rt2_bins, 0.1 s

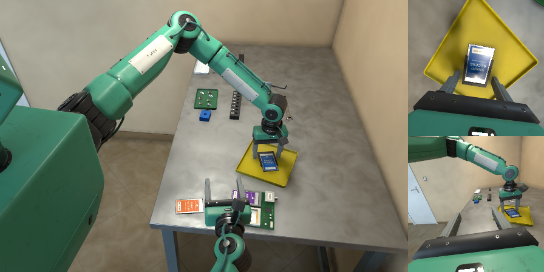R 407 290 163, -27 96 -2, 96 27 0, 74. L 521 579 16, 0 -1 -100, -96 -28 0, 76. Camera 484 -271 828, -17 73 -66, 98 22 -1

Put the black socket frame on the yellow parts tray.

0 128 128 128 128 128 128 84 128 128 132 128 128 128 79
